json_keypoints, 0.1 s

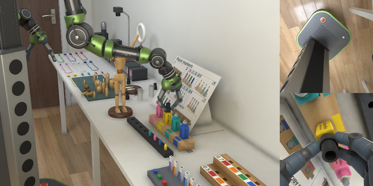R 313 -598 118, -4 5 -100, -63 77 7, 16, tips 0 -15 145, 12 18 146, -12 16 146. L 235 160 244, 0 0 -100, 57 -82 0, 126, tips 0 75 145, 12 -74 147, -12 -74 147. Base. Camera -927 -1288 697, 78 53 -34, 57 -82 1
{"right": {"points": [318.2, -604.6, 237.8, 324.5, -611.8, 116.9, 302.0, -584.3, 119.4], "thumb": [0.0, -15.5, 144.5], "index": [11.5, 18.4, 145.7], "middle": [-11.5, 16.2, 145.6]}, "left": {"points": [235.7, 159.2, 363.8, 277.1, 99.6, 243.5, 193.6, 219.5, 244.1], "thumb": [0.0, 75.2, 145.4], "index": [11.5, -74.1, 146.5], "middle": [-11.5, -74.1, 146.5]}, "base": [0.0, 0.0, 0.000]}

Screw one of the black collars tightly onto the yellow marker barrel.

{"right": {"points": [318.8, -604.3, 238.0, 320.2, -605.8, 117.6, 307.6, -590.2, 119.0], "thumb": [0.0, -7.5, 141.5], "index": [11.5, 10.9, 142.8], "middle": [-11.5, 10.8, 143.6]}, "left": {"points": [235.9, 159.2, 363.8, 277.3, 99.5, 243.5, 193.7, 219.4, 244.1]}}
